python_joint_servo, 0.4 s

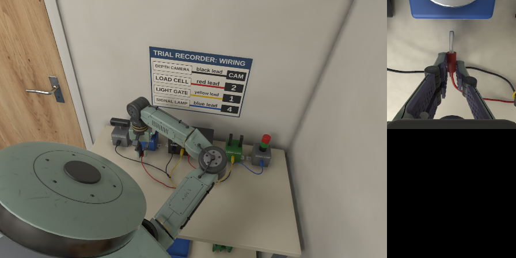R joints 3 108 -82 99 109 -95 63, 552 374 55, -1 0 -100, 57 -82 0, 12. Torso joints 571. Base. Camera 63 -302 933, 58 47 -66, 67 -74 7
arm.servo_j([0.057, 1.878, -1.439, 1.731, 1.903, -1.650, 1.097])
arm.gripper.move(0.012)
torso.move(0.571)
base.move(0.000, 0.000, 0.000)

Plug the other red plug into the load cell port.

arm.servo_j([0.059, 1.873, -1.443, 1.733, 1.894, -1.644, 1.095])
arm.gripper.move(0.000)
